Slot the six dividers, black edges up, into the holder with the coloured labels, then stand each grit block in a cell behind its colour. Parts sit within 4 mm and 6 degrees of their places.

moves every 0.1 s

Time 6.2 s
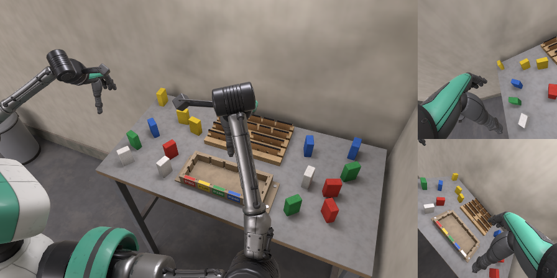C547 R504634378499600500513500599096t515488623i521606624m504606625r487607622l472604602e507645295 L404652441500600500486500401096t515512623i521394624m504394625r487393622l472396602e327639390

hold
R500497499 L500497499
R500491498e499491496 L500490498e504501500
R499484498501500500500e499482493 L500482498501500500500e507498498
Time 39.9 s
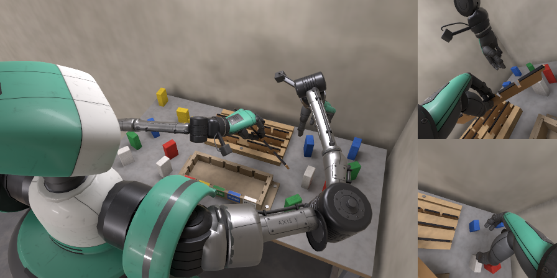C547 R563674418487598488572518568062t515508624i524585626m506586626r490540566l479539560e550636322 L525678416548585520426552458001t515462624i524446626m506445625r490457556l478458551e399656415

R494498505501498499500t500505500i500495500m500494500 L496498498499497502500
R487497511502495499500t500511500i500489500m500489500 L490496495497493505500e502495502
R474500521503491497500t500512500i500489500m500488500 L482496490494486509500e506495501
R463506529504488496500t500511500i500488500m500487500 L474499486491480512500e511498497
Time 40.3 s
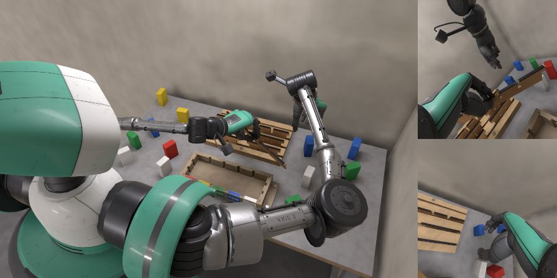C547 R555675425491599490566514574041t515518625i524575626m506575626r490540566l479539560e549636325 L520677413538590521428543445001t515462624i524446626m506445625r490457556l478458551e401655415

R455518536505485496500t500510500i500487500m500487500 L468509483488475514500e514505492
R453527538506484496500t500510500i500494500m500494500 L465520482486473515500e514510489
R455534536506485496500t500502500i500497500 L465530483486474514500e511515487
R460533533506486497500t500504499i499496499m500496499r500500499l500500499 L468533485486476511500e507517487
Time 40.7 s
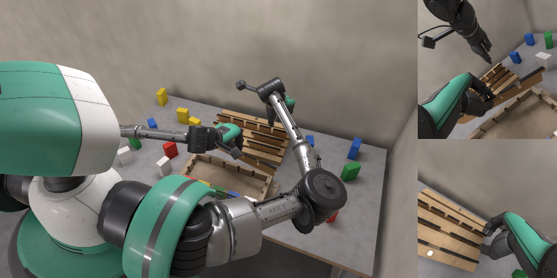C547 R538685440498600496549504587025t515527625i524566626m506566626r490540566l479539560e544642335 L505686407514598512447518417001t515462624i524446626m506445625r490457556l478458551e405658411

R470525524505490498500t500501500i500497500m500497500r500501500l501500500 L477527489489482508500
R481517514503494499500t500503499i500498499m500498499 L485518493493489505500
R492507506t501507499i500497499m500498499r500500499l500501499 L493508496496494503500
R498503502501499500500t501500500i500499500m500500499r500499500l500501500 L497502498499498501500
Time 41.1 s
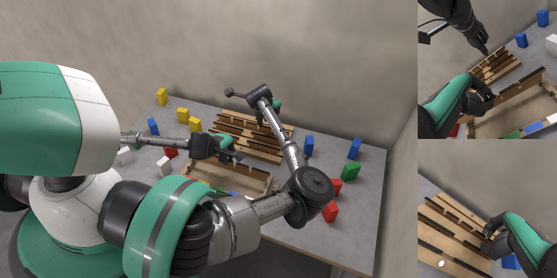C547 R531691446500600499542501591018t515530624i524563625m506563625r490541566l479539559e541646340 L499693404507600505459507409001t515462624i524446626m506445625r490457556l478458551e406663408

Rt500503500i500498500m500498500r500500499 L500500499
Rt500505498i499497499m500497499r500500497l500500498
Rt499499501i500502501m500501501r500500501l500499501 L500501500
Ri500503501 L500506500500499500500
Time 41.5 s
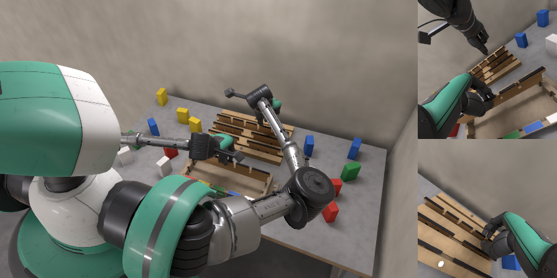C547 R531692446500600500541500591014t515533624i523562625m506562625r490540565l479539559e541646340 L499693404507600505459507409001t515462624i524446626m506445625r490457556l478458551e406663408

Rr500500502l500500501 L500512500
Ri500501500 L500514499t502489497i498507497
L499514500
L499517500
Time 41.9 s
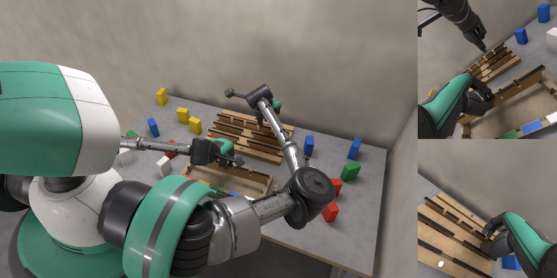C547 R531692446500600500542500591019t515530625i524564626m506563625r490540566l478539559e541646340 L499699404507600505460507409001t515462624i524446625m506445625r490457556l478458551e405665407

L500520500
L500517500
L499514500
L499509500
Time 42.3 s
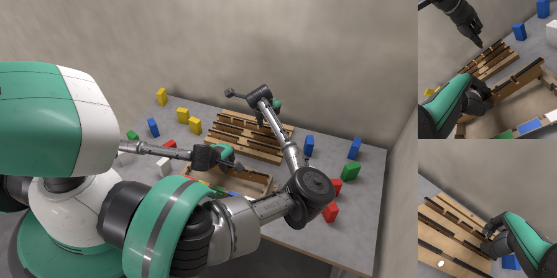C547 R531691446500600500542500591019t515530625i524564626m506563625r490540566l478539559e541646340 L499704404507600505460508409001t516462624i523446625m506446625r490457556l478458551e404667405

hold
hold
L500497500
L500490500e502494504
L500478500
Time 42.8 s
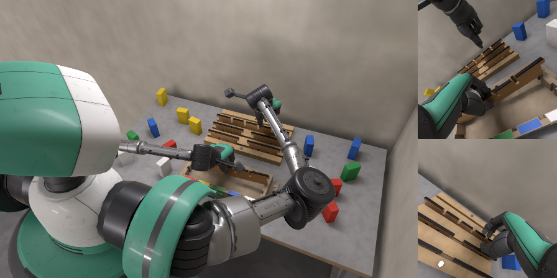C547 R531692446500600500542500591019t515530625i524564626m506563625r490540566l478539559e541646340 L499703404507600505460507409001t516463625i523446625m506446625r490457556l478458551e404666406

L500470500
L500472500
L500481499
L500490500
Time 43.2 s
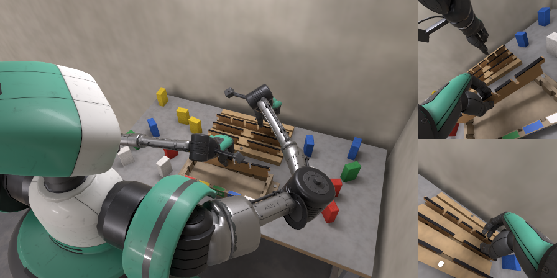C547 R531691446500600500542500591019t515530625i524564626m506563625r490540566l478539559e541646340 L499693404507600505460507409001t516463625i523446625m506446625r490457556l478458551e406663407

L500496500
hold
hold
L500502500501500504500
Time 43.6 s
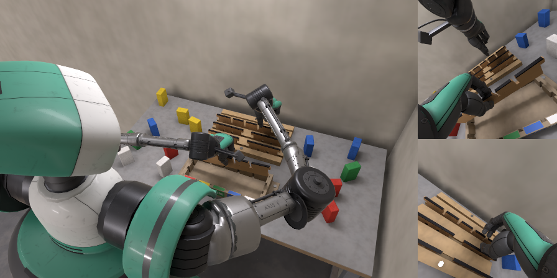C547 R531692446500600500542500591019t515530625i524564626m506563625r490540566l478539559e541646340 L499692404506600505460507409001t516463625i523446625m506446625r490457556l478458551e406663408

L501505500503499507500
L501507499504499508500
L501508499503500507500
L500505500502500505500
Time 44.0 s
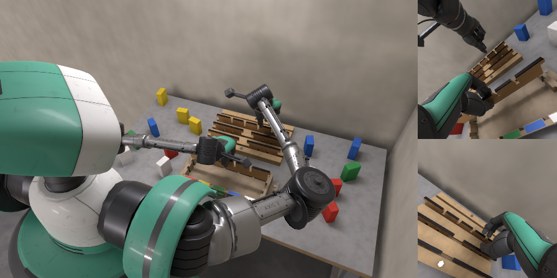C547 R531692446500600500542500591019t515530625i524564626m506563625r490540566l478539559e541646340 L499696404496599510460507409001t516463625i523446625m506446625r490457556l478458551e410662406

Lt501488496i499506498m500504498
hold
hold
R495501506499500497500 L500507500499500500500
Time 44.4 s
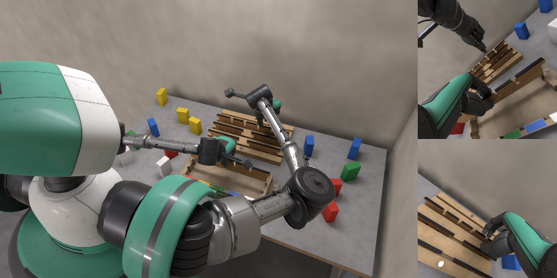C547 R531692446500600500542500591019t515530625i524564626m506563625r490540566l478539559e541646340 L499696404495599510460507409001t516463625i524446626m506445625r490457556l478458551e411662406

R490504513497500493500 L500515500
R483511524494500488500 L499517501
R479517530493500484500 L499515501e496503500
R480521526494500486500 L499517500500500499500e497503499
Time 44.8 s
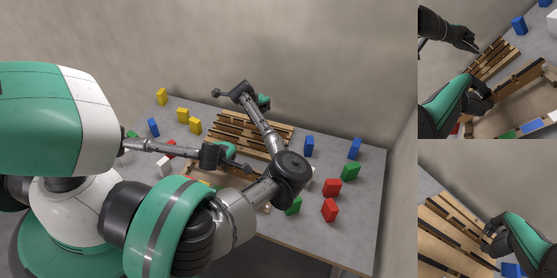C547 R526696454514599492541501591019t515530625i523564626m506563625r490540566l478539559e532646352 L499702404494599510460507409001t516463625i524446626m506445625r490457556l478458551e410664405

R487521517496500490500 L500519500e497504498
R495521508498500495500 L500517499
R499520502 L500513499
R500515500
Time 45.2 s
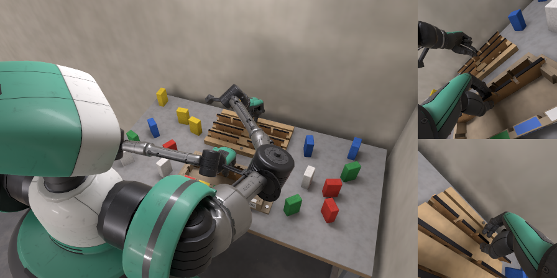C547 R523705458523597488541501591019t515530625i523564626m506563625r490540566l478539559e524648359 L499709404495599510460507409001t516462624i524446626m506445625r490457556l478458551e409665404

R500510500 L500502500
hold
hold
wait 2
R499500500t500505500i500497500m500497500 Lt500491497i499505498m500503499
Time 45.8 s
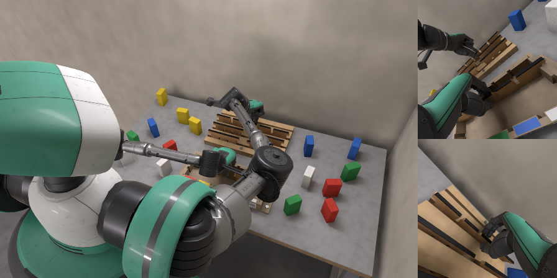C547 R523707459523597489541501591019t515530625i523564626m506563625r490540566l478539559e523649359 L499709404496599510460507409001t516462624i524446626m506445625r490457556l478458551e409665404

R499501500t500507500i500494500m500495500 L499500500t500497499i500502499m500501499
R500501500t500507500m500495500 L496499501t500501500i500499500m500499500
Rt500507500i500494500m500494500 L491496504t500501500i500499500m500499500
Rt500506500i500494500m500494500 L483489508t500502500i499498500m500498500
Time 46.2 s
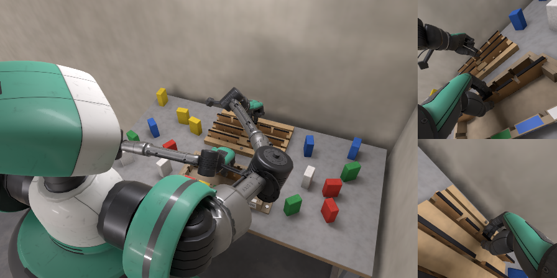C547 R523707459523597489541501591006t515537625i524558626m506558626r490540566l478539559e523649359 L497708405495599509460507409004t516464625i524445626m506444625r490457556l478458551e407666405

Rt500506500i500494500m500494500 L474483512t500502500i500497500m500497500
Rt500505498i500498499m500498499 L465477516t500505500i500493500m500494500r500501501l500501501
Rt501510496i499497498m499498498r500500499 L459474520t500504500r500501502e461490519
Rt502514495i499496498m499496497r500500497l501500497 L455474526499500500500r500502506l501502505e454487519
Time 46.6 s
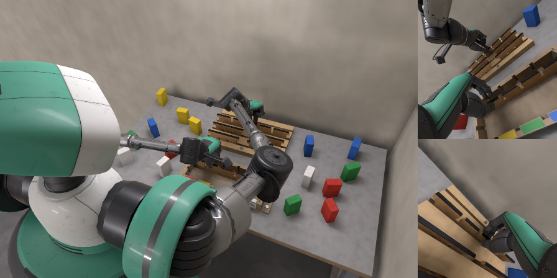C547 R523707459523597489541501591003t515538626i524555626m507556626r490540566l478539559e523649359 L486701410496599510460507409012t516467625i524441626m506440625r490457556l478459551e395664411

Rt502515495i498494498m499494497 L453476531498500500500r500501504l501501503e449486516
Rr500500497 L453480537497501500500r500503504l501501506e446486511
R499498500m500493497r500500497l501500498 L455485543497501499500t499500500r500501505e445484506
R500491500l500500498 L459491550497501499500l500501504e447483502
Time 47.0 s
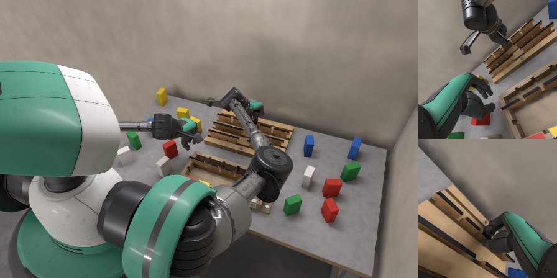C547 R523707459523597489541501591001t515540625i523556626m506556626r490540562l479539556e523649359 L466692426497600506459505409016t516469625i524438626m506438625r490461562l479460557e373658417

R499482499r500500497l500500498 L462494556496500498500l500500502e453483499
R498468495t501513496i499493497r500500497l500500498 L466498558496500498500r500500502e461484497
R495459488 L470499557497501498500r500500501
R489463474r500501498l500501498 L475500550498501498500
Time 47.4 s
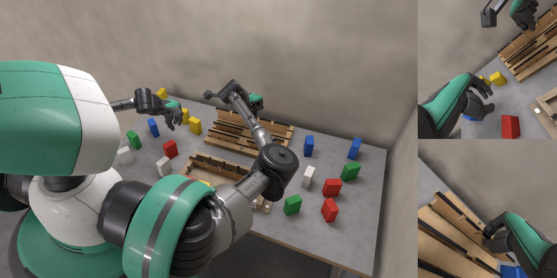C547 R522696457523597489541500591001t515539625i523555626m507556626r491540559l479540553e527645357 L452691450499600501458501409016t515469625i524438626m506438625r490460566l478461559e357651416

R482477459501500499500e526496476 L480500541498500499500
R476489446e527501470 L487500527
R474496440r499501499l500501499e524504468 L494500516500500499500
R472500437500500500500e520506469 L498500506
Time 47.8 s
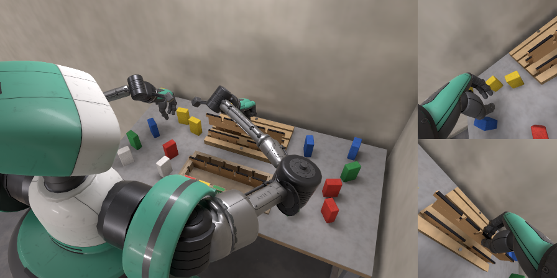C547 R513689437524597491541498591001t515539625i524556625m507556626r490541558l479541552e537645346 L447691462501600499458499409016t515469625i524438626m506438625r490460566l478461559e353649416

R472501437e516506471 L499500501500500500500
R471501437500500499500r500501499l500501499e513506473
R473501438500500499500e510505476
R475505444500500500500e507506480
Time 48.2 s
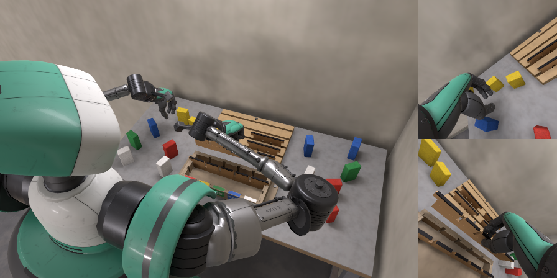C547 R501689412525596493541496591001t515539625i524556625m507556626r490542556l478542551e542647334 L446691463501600499458499409016t515469625i524438626m506438625r490460566l478461559e353649416

R479508452500500500500
R485510467
R491511482
R496508493
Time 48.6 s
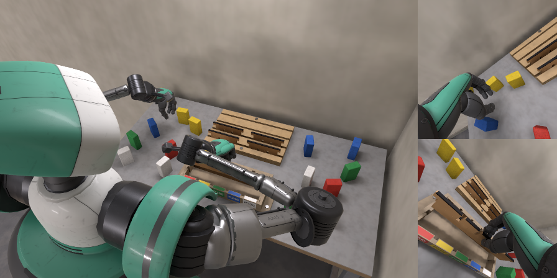C547 R495693398526596494541495591001t515539625i524556625m507556626r490542556l478542551e543650329 L446691463501600499458499409016t515469625i524438626m506438625r490460566l478461559e353649416

hold
hold
hold
R500501499
R500502498500501499500
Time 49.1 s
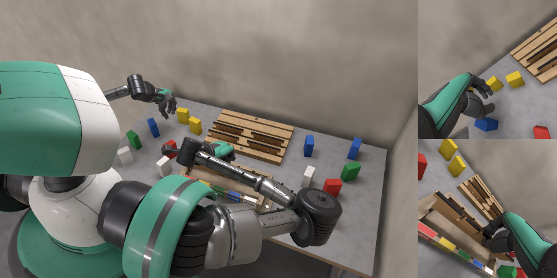C547 R494694398525596493541496591001t515539625i524556625m507556626r490542556l478542551e543651329 L446691463501600499458499409016t515469625i524438626m506438625r490460566l478461559e353649416

R500504498500502499500
R499506499500502499500
R499508499
R500509499
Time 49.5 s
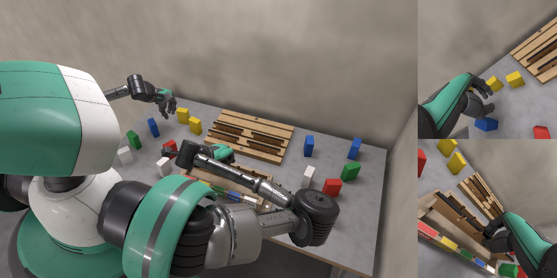C547 R494697397527596493543495590001t515539625i524556625m507556626r490542556l478542551e542652330 L446691463501600499458499409016t515469625i524438626m506438625r490460566l478461559e353649416

R500510499
R500512500
R500516500
R500520500
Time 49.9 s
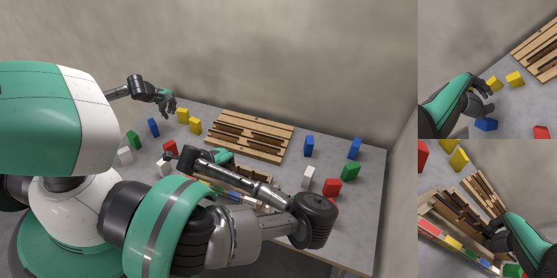C547 R494701397526596493543495590001t515539625i524556625m507556626r490542556l478542551e542654329 L446691463501600499458499409016t515469625i524438626m506438625r490460566l478461559e353649416

R500517500
R500514499e500501500
Rt504514495i499495498r500501499
hold
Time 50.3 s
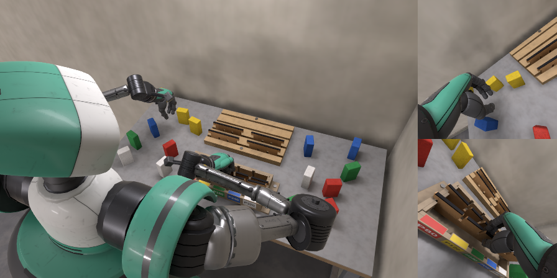C547 R494707397527596493543495590001t513539625i523555625m507556626r490542556l478542551e541655329 L446691462501600499458499409016t515469625i524438626m506438625r490460566l478461559e353649416

hold
hold
R500498500500500501500
R500494500501500503500
R500489500502500504500
